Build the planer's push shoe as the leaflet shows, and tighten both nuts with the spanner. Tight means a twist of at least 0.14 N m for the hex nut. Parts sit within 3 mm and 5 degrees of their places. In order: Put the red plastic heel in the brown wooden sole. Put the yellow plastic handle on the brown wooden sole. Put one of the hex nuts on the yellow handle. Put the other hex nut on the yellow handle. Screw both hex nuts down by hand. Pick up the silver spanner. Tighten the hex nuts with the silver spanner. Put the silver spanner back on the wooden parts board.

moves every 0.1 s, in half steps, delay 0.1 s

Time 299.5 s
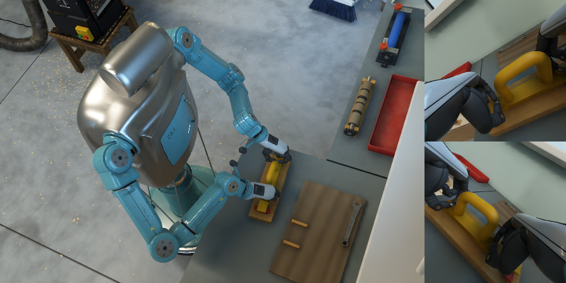C557 R491861409509598516595496469002t518534606i519558608m507544571e410819358 L504861443498599483405503530003t518467606i519442607m506456571e466830529

R499502501499568501500m500500497 L501500499499568501500m500500497
R499502501500566500500m500500497e525532562 L501502499499568501500m500500497
R499502501499564501500m500500497 L501502499500564500500m500500497
R499502501499558501500 L501500499500556500500
R500502503499536501500m500500497 L501500499499536501500t501496498m500500497
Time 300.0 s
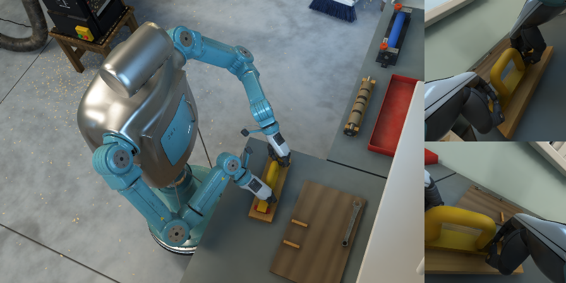C557 R491861409516598508561497421002t518534606i518558608m507544567e416828375 L504861443489599487438503579002t517466606i518442608m506456567e476820539

hold
Rm500500497 Li501506498m500500497
hold
Rt500503498i501495497 Lt501497498i501504498m500499499
R500502500500496500500t500501499i500498499m500500501 L500502500500496500500t500499499i500501499m500500501
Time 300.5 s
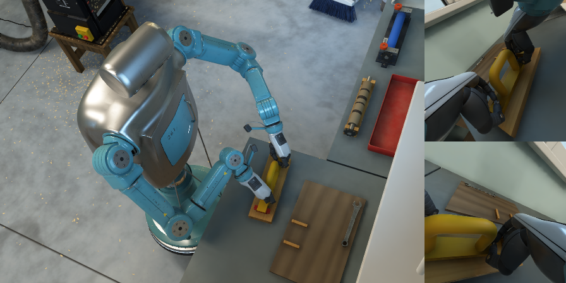C557 R491861409516598507557497418002t518534606i518558608m507544564e417828377 L504861443488598487443504582002t517466606i518443608m506456563e477819539

R500502500500486500500t500499500i500501500 L499502501500486500500t500501500i500499500
R501502499500460500500t500498500 L497502500501458499500t500502500i500498500
R501502499500430500500t500497501i500502500e473470425 L497504500503428500500t500503500i500498500
R501502499500406500500t500496501i500503500 L497502500500402500500t500503500i500497500
R501500499500392500500t500497500i500504500 L499500501499386499500i499497500e441558418
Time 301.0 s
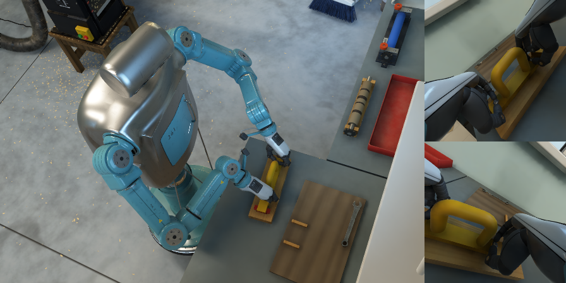C557 R491861410511599513588496453006t518531606i518560608m507544565e412823363 L504861443494598483411503546006t517469606i518440608m506456565e468828533

R503500500503386500500t500499500i499503500 L497498503501380499500i499497500m500500502
R503498500503392500500i499503500m500500502 L497498503501388499500m500500505
R504496496503432497500m500499505 L497498500501426499500m500500506
R504496496501474499500m500499506 L497498500501470499500i500499500m500500506
Rm500500506 Lm500500505
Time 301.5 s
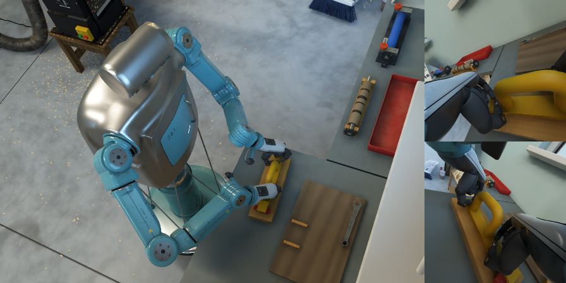C557 R491861410499599517597496523009t518530606i517564608m507543569e411809350 L503861443508598484404503471009t517470606i518437608m506456570e458836512

Ri500500499 L500500500501500499500m500500502
Rm500500503 Lm500500502
Rt500502500i501497500 Lt500498500i500502500
Rt500505500i501495500 L500500500500502500500t500495500i500505500
L501500499500504500500m500500501
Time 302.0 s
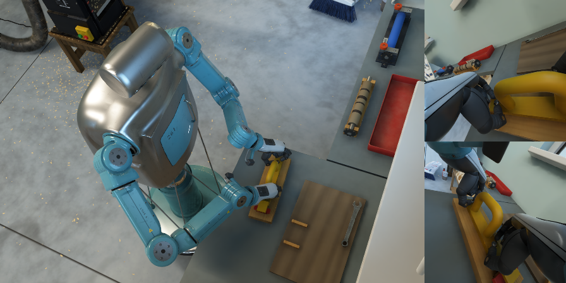C557 R491861410499598517597497524006t518532606i518562608m507543574e412809350 L503861443508598484404504472006t517469606i518438608m506457574e458836512

R499500499501508499500i500495500 L501500499500512500500i501505500e511496514
R499500499501518499500t500497500i500495500 L503500500500520500500t500503500i501505500
R500502500500532500500i500495500e496516510 L503502503500532500500i500505500
R499502501499544501500t500500499i500499499 L503502500500544500500t500500499i500501499
R497502500499554501500t500504498i500498497m500501498 L501500499500556500500t500496498i500501498m500500498
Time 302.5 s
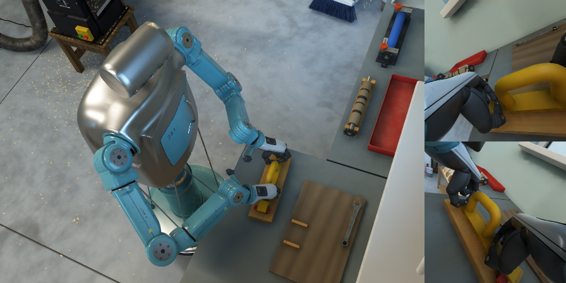C557 R492861409503598517600496502004t518531607i518557608m507543574e410813352 L504861443505598483400504495004t517469606i518444608m506457574e461834519

R497502500500560500500t500506497i501496496m500500497 L500500500499562501500t501493497i501503497m500500497
R497500500500564500500i501495497m500500497 L503500500499564501500
R499500501500564500500t500505498i501494497m500500497 L504500499500566500500t500495498i501506498m500500497e539464557
R499500501500566500500m500500497 L503500497500568500500t500495498m500500497
R499500501500566500500m500500497e525530562 L501500499499568501500m500500497
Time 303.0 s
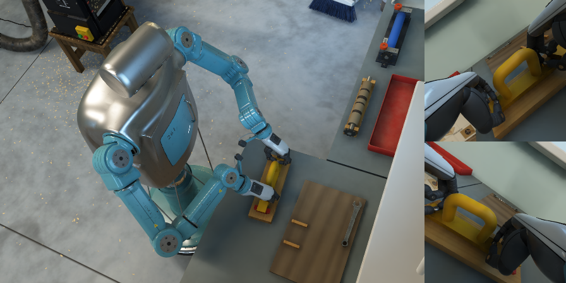C557 R491861409512598513584497446002t518534606i518558608m507544569e412824364 L504861443494599484415504553002t517466606i518442608m506457570e470826534

R500502503499564501500m500500497 L501500499499564501500i501506497m500500497
R500502503499558501500 L501500499499558501500
R499502501500538500500m500500497 L501500499499538501500m500500497
hold
Rt501503498i501494497m500500497 L500500500500502500500t501496498i501505498m500500497
